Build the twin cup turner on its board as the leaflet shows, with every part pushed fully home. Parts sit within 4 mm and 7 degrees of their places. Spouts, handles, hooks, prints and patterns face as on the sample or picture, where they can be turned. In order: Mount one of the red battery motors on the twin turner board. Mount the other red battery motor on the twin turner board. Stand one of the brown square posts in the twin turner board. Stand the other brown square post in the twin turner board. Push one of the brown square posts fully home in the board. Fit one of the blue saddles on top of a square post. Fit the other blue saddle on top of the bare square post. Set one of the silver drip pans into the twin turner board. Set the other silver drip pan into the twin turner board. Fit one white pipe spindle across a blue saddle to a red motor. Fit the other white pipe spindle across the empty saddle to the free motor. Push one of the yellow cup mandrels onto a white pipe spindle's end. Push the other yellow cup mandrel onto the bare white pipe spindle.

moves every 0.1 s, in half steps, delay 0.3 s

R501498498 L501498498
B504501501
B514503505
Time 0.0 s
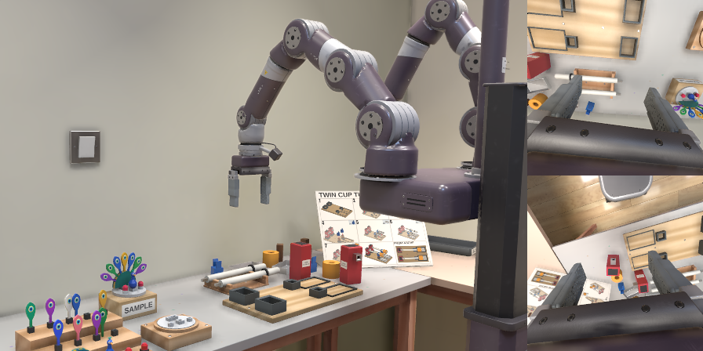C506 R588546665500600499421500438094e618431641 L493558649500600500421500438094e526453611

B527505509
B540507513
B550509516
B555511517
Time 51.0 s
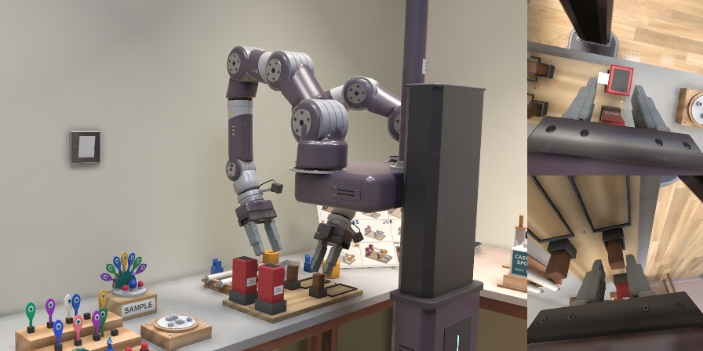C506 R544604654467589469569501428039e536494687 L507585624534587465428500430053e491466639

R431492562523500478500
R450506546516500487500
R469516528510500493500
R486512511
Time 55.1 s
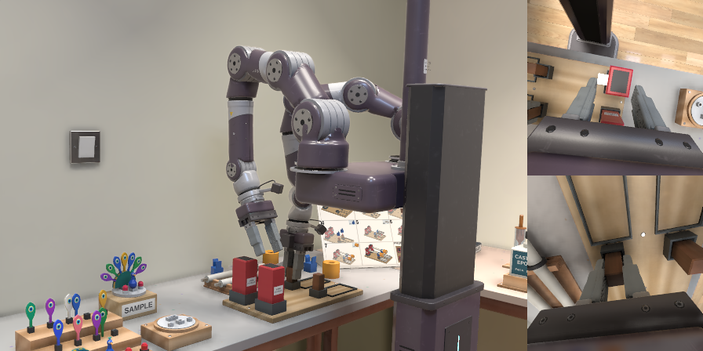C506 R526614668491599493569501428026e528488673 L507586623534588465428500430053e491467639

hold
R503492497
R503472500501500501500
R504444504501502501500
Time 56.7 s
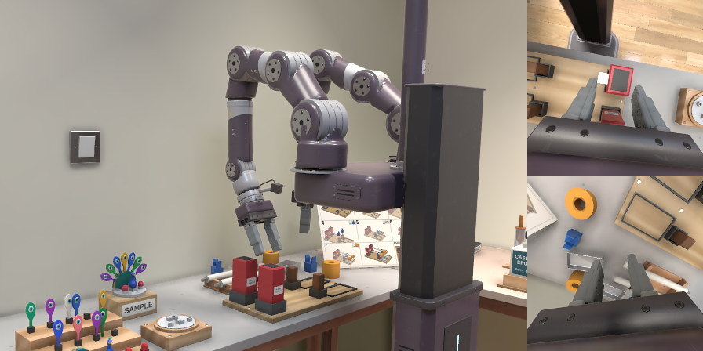C506 R538587706497600502478502402038e547461695 L507585624534587465428500430053e491466639

R519556568499548499500
R515572547500534500500
R508570523503518500500
R504558507
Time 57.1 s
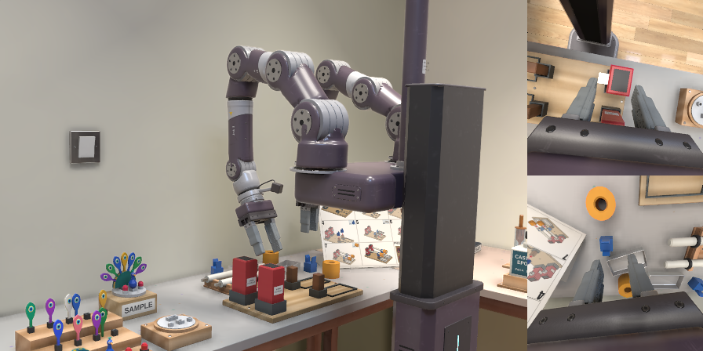C506 R543595728500600500432499427038e555471711 L507585624534588465428500430053e491466639

R501532501
R501510499500500500500
hold
hold
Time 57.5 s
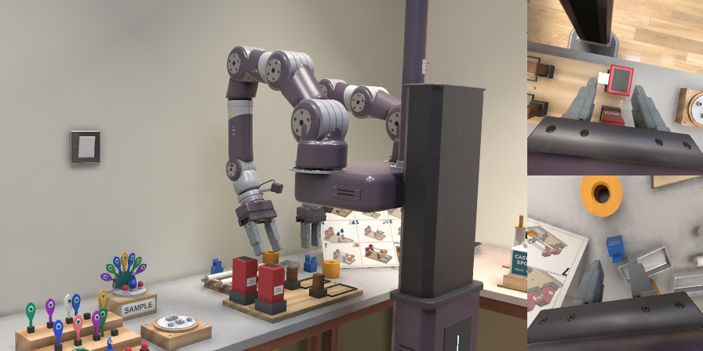C506 R544606731500600500426500433038e555481715 L507585624534587465428500430053e491466639

R501520493501500501508
R504542487500502500500
R504558490500502500500
R501558496
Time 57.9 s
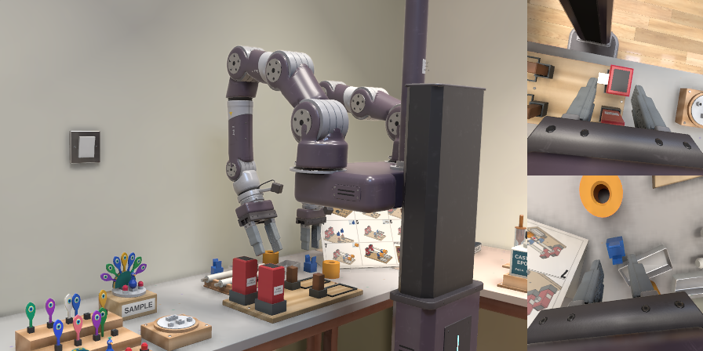C506 R544607731500600500426500433038e555482715 L507585624534587465428500430053e491466639

R501550496
R503536497
R501518499
hold
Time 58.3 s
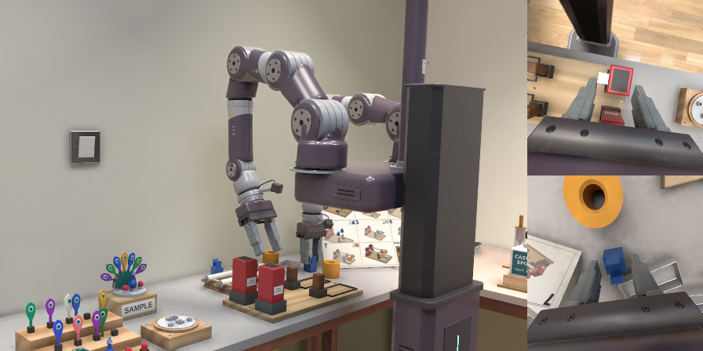C506 R544620729500600500425500433046e553495717 L507585624534587465428500430053e491466639

R500498497
R500498497500500500460
R501498499500500500460
R501498499500500500471
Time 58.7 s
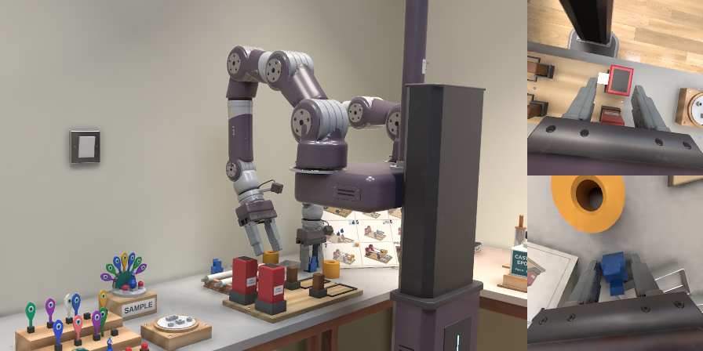C506 R544623729500600500425500433046e553497717 L507585624534587465428500430053e491466639

hold
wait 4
R501476499
R500452494
R492430472
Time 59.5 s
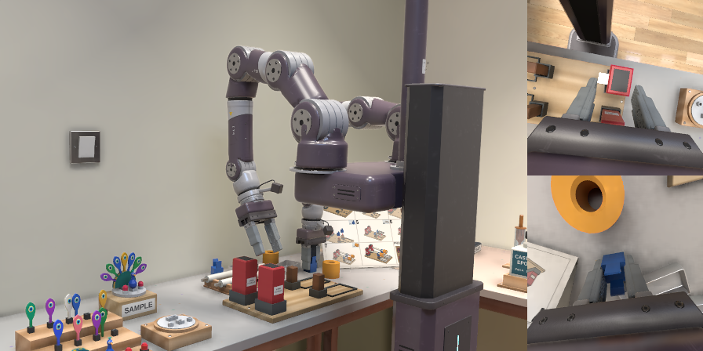C506 R544623729500600500425500433029e553497717 L507585624534587465428500430053e491466639

R485424445500498500500
R475434418
R470450398
R467466387499498499500e441464429 Le501500499
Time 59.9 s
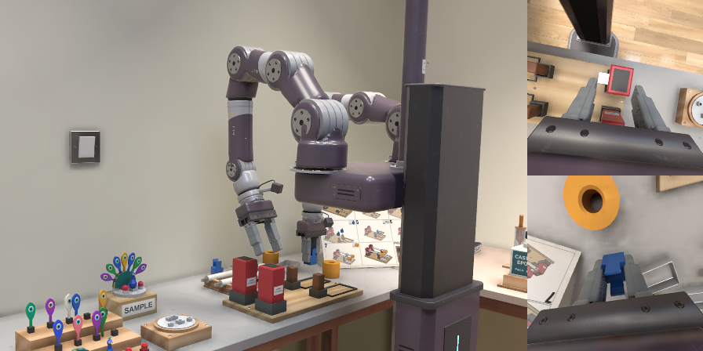C506 R544614727500600500426500433029e552489715 L507585624534587465428500430053e491466639

R464476384499496499500e439474420 Le503500497
R463482385
R464484384499498501500
R470486395499498501500
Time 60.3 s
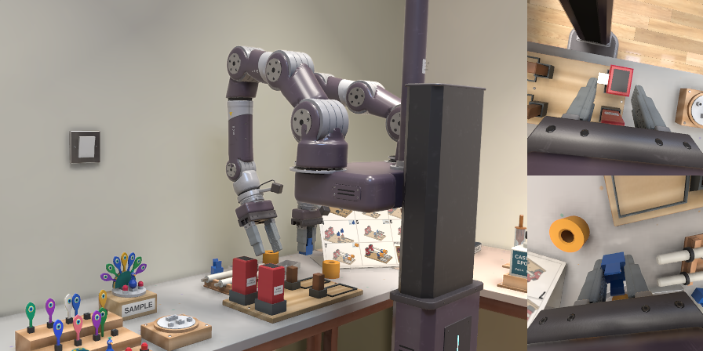C506 R538603707500600501426500432029e543476702 L507585623534587465428500430053e492466639

R477490411499498501500
R480494422
R479498430499498501500
R484506446
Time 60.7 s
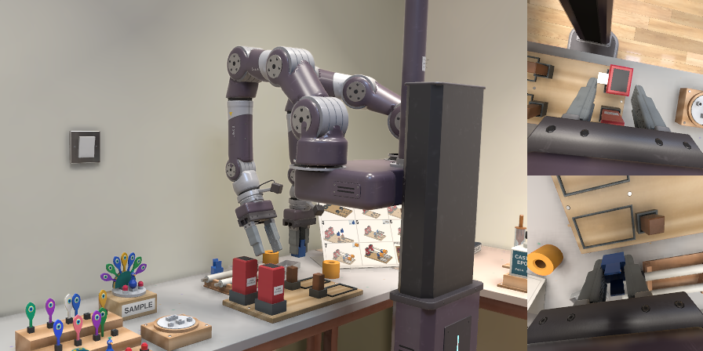C506 R531600684500600501428501431029e533473682 L507585623534587465428500430053e492466639

R489512457
R496510476
hold
hold
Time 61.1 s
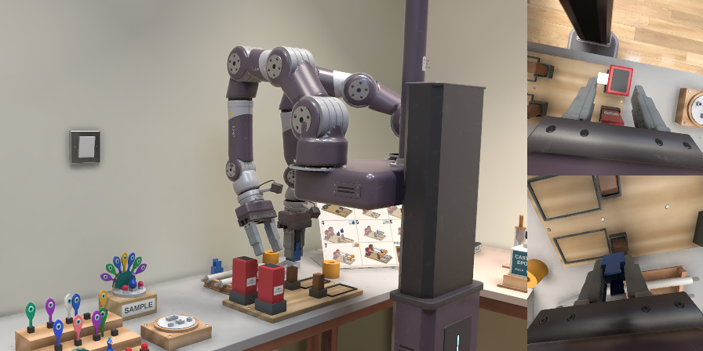C506 R526600670500600501428500430029e529473669 L507585623534587465428500430053e492466639

hold
R503506506
R503512511
R504516510
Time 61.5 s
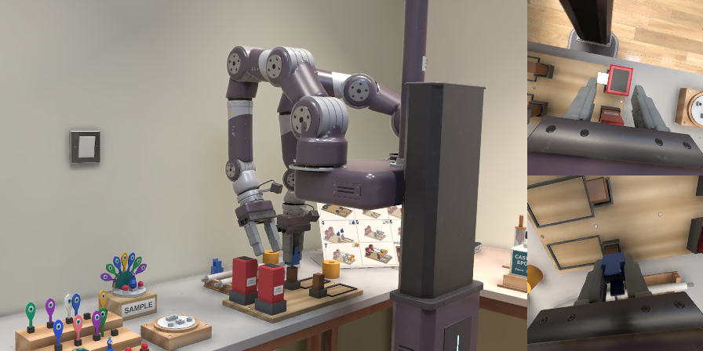C506 R526601667500600501428500430029e528474666 L507585623534587465428500430053e492466639

R504516504
R503516500
R500520500
R500530500
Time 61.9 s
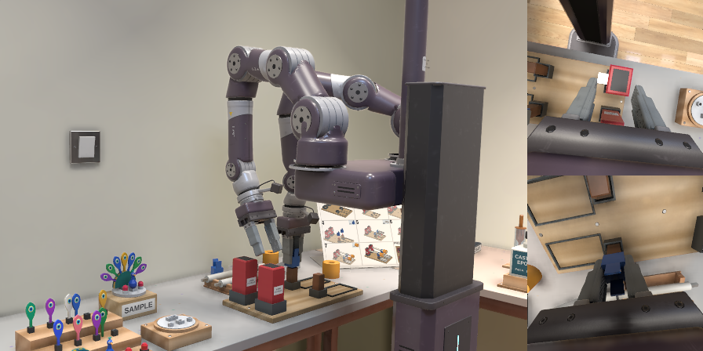C506 R526603669500600500428500430029e527476668 L507585623534587465428500430053e492466639

R500536503
R503534503
R501532501
R501532501
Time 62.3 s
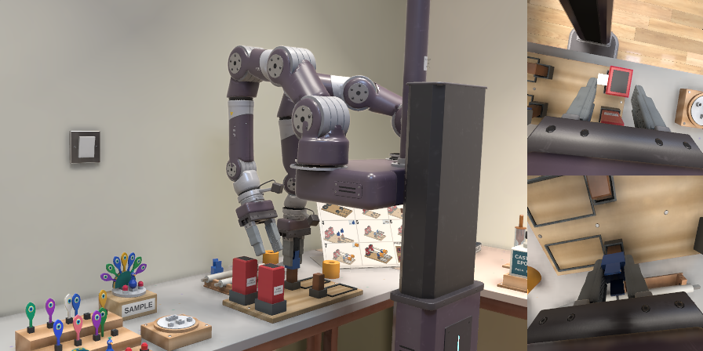C506 R526605669500600500428500430029e527478668 L507585623534588465428500430053e492467639

R501530501
R501530501
hold
hold
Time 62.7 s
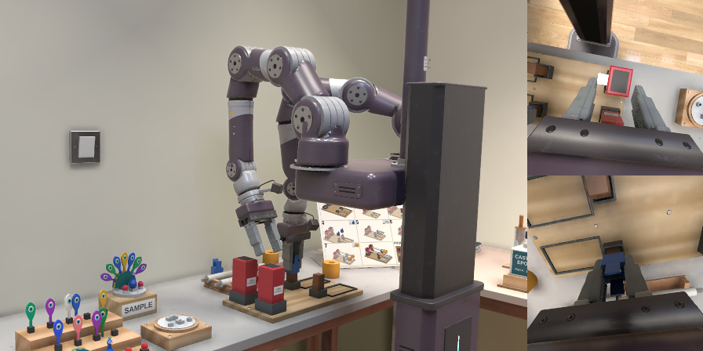C506 R526607669500600501428500430029e526481668 L507585623534588465428500430053e492467639

R501516501
R500504500500500500512
R500502500
hold
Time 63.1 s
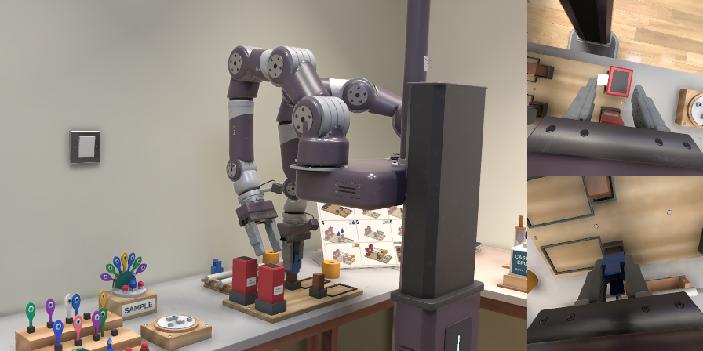C506 R526607669500600501428500430029e526481668 L507585623534588465428500430053e492467639

hold
R504492499
R504474499
R499454501
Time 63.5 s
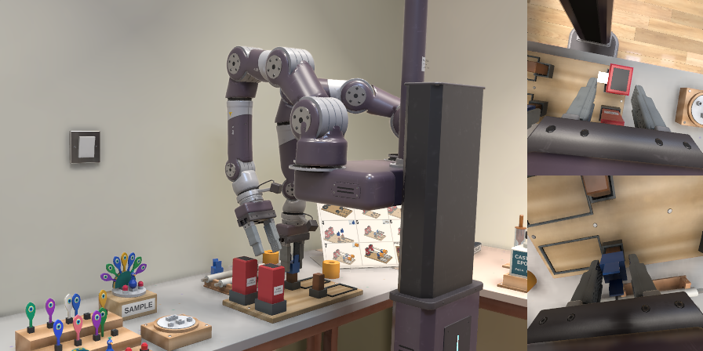C506 R525608669500600501428500430041e526481668 L507585624534587465428500430053e492466639

R479440513499506501500
R456438526499512504511
R429460545503516506500
R410486557506518506500
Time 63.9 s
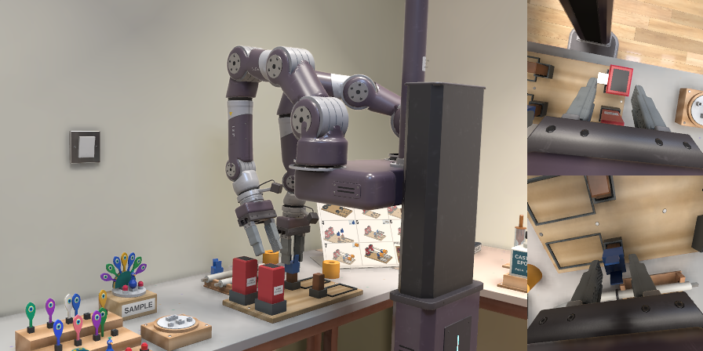C506 R525601669500600501428500430041e527476668 L507585623534587465428500430053e492466639

R400502564510518507500
R397504567514518509500
R397506567520516509500
R397508567525516512500
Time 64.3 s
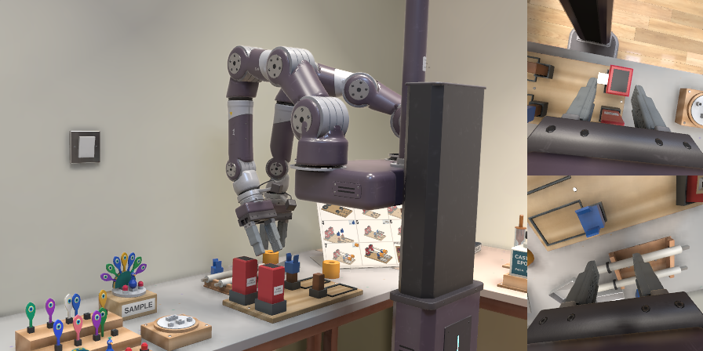C506 R509595679496600503420498440052e530470672 L507585623534587465428500430053e492466639

R406510561527514513500
R417512556525514514500
R426518550524514516500
R433526546524512516500
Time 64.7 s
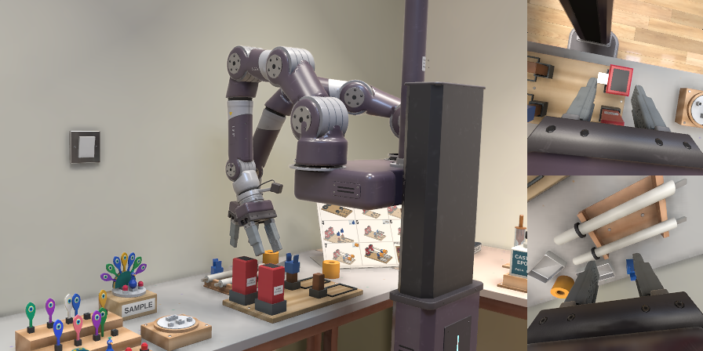C506 R487597694491598518414501450052e527479673 L507585623534588465428500430053e492466639

R456534532517508511500
R477536517510504507500
R491524506
hold
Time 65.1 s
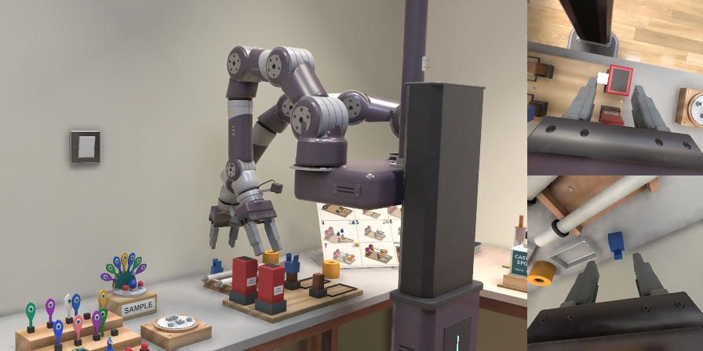C506 R471602705485592535409501459052e524496672 L507585623534588465428500430053e492466639

hold
hold
hold
hold
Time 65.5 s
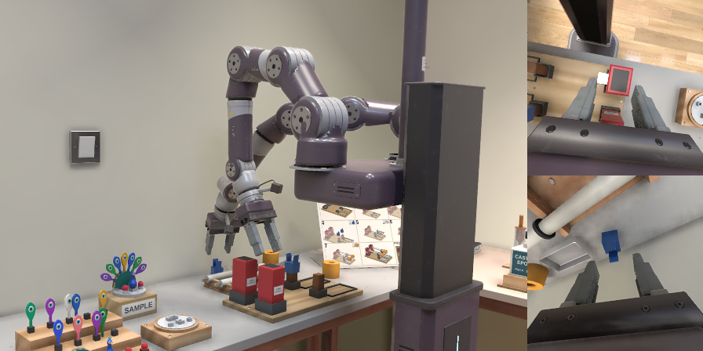C506 R470606706484592537409500459052e524500672 L507585623534587465428500430053e492466639

R506522503501500501500
R507544507
R504560513
R498560516
R497552514
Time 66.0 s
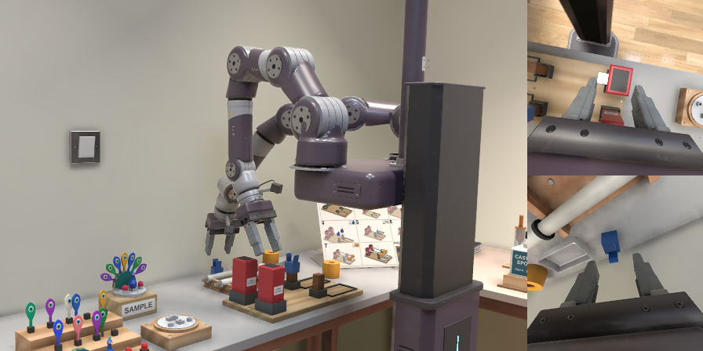C506 R471609706484591537409500459052e524505673 L507585623534587465428500430053e492466639

R500536511
R500518506
hold
hold
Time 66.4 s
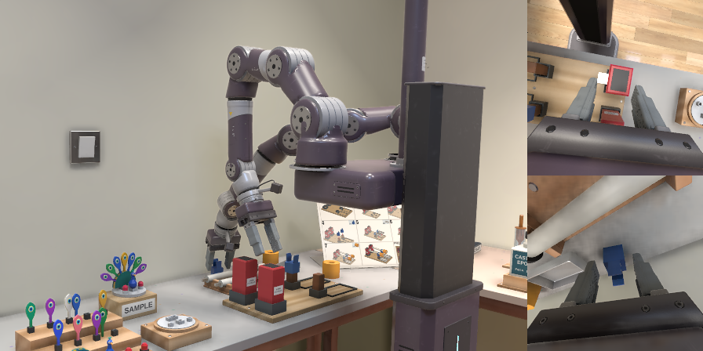C506 R470620709484591537409500459052e525517673 L507585623534587465428500430053e492466639

R503498500500500503460
R503498500500500500460
R504498499500500500460
R503498497500500500470
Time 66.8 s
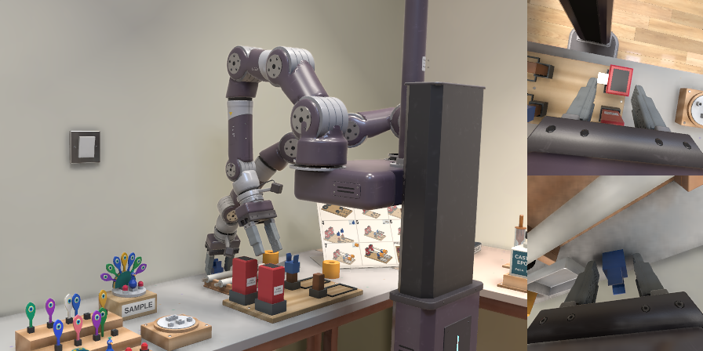C506 R469622709483591537409500459052e526520674 L507585623534587465428500430053e492466639

hold
hold
hold
hold
